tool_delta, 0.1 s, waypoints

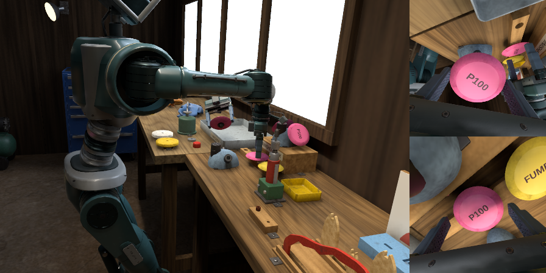R 225 406 1179, 0 100 -1, -14 -1 -99, 101. L 81 332 1307, 10 61 -78, 93 -34 -15, 89. Base. Camera 466, 1 29 96, 100 -4 0

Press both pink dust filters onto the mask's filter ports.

R499501519500501500500 L500501500501500501490 B500500500
